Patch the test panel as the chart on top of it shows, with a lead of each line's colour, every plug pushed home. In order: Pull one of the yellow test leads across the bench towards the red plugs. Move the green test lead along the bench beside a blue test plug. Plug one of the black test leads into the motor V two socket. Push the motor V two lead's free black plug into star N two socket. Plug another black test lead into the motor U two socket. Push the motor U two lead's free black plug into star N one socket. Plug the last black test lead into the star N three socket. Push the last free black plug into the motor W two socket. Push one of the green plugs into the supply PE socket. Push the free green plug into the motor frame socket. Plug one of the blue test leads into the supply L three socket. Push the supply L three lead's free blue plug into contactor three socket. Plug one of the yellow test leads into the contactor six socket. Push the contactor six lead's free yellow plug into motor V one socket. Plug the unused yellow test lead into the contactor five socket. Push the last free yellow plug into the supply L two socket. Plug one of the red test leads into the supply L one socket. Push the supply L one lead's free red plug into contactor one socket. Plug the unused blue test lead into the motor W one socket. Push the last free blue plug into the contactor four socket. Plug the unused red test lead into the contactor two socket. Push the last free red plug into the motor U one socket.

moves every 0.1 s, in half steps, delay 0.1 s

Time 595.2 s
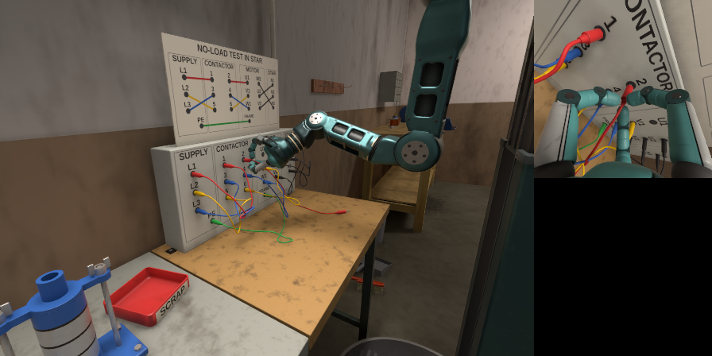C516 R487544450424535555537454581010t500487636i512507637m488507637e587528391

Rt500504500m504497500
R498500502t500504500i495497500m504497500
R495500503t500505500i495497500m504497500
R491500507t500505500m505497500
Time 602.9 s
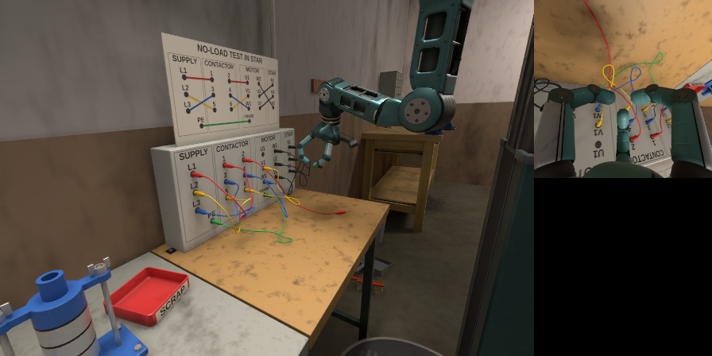C516 R537552451466593489443470423025t500479636i518510637m482510636e587506393

R527542510503444460500
R525542509503442462500
R523542509505440464500
R521542509505438466500
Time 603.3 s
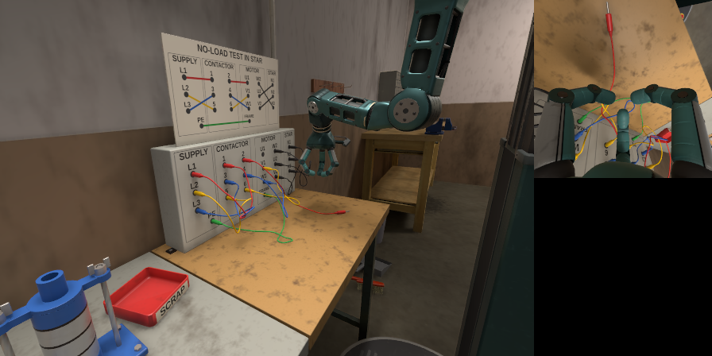C516 R543560453494598483468482407025t500479636i518510637m482510636e584506396

R521542509503438466500
R519542507501440466500
R519542507501440466500
R517542506498438467500
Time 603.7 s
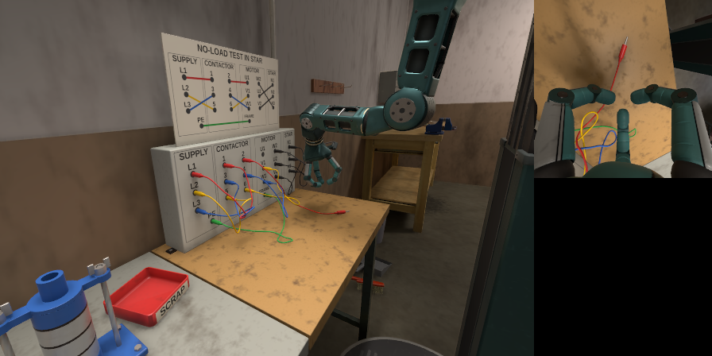C516 R549570455529595490513486402025t500479636i518510637m482510636e581506397

R516542504496438469500
R514542504496442471500
R510540501495454475500
R508536501496470483500
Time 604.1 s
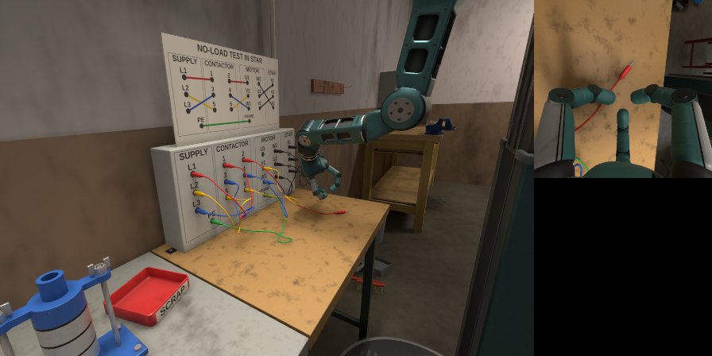C516 R552578456548588502544478413025t500479636i518510637m482510636e580506398

R504522501497486492500
hold
hold
hold
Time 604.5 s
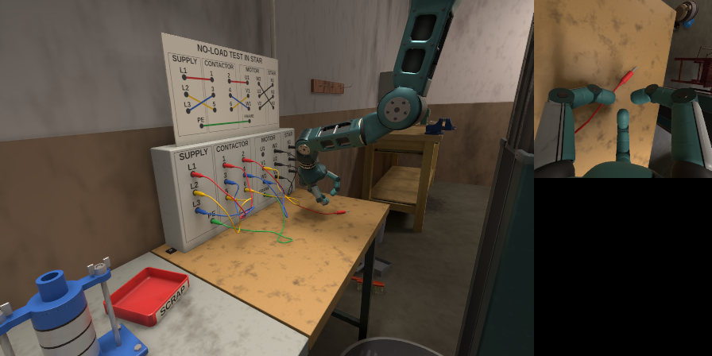C516 R553581456553585506551474418025t500479636i518510637m482510636e579505399

hold
R516512502500504500500
R532524504500508500500
R540530503500512500500
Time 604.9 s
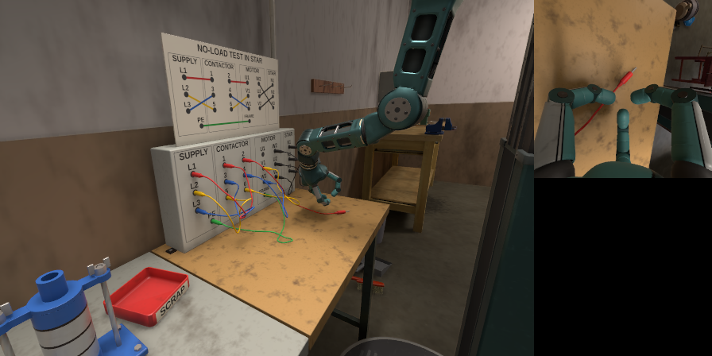C516 R555583456553585504549473417025t500479636i518510637m482510636e579505399

R540530503500512500500
R540530505500510500500
R538530505500510500500
R526528504
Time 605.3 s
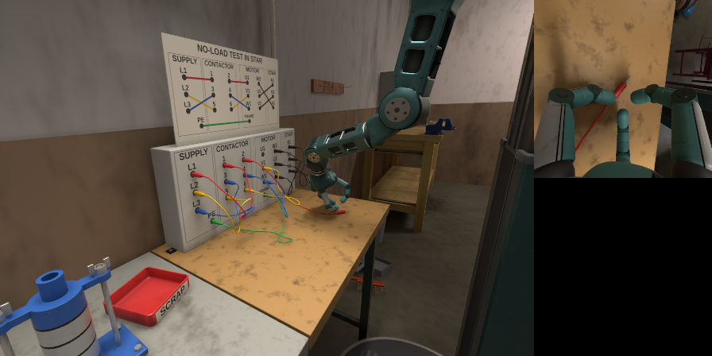C516 R563589457553585500543473414025t500479636i518510637m482510636e580505399

R512528502
R504524501
R502518500t500502500i497498500m502499500
R500514498t500505500i495497500m504498500
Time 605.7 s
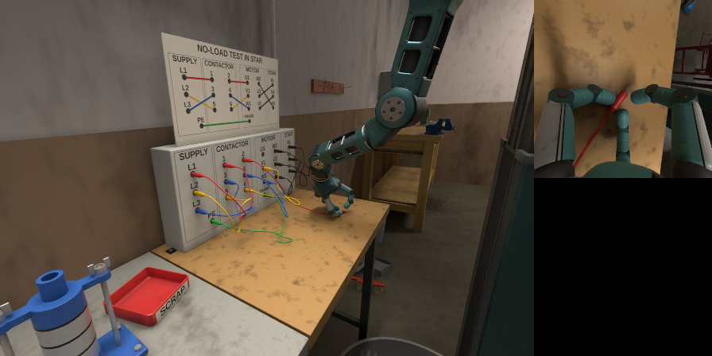C516 R566594457553585499541473413025t500479636i518510637m482510636e579505401

R500510500m504498500
Rt500504500i495497499m504498500
Rt500504501i495497500m504498501
R502506500
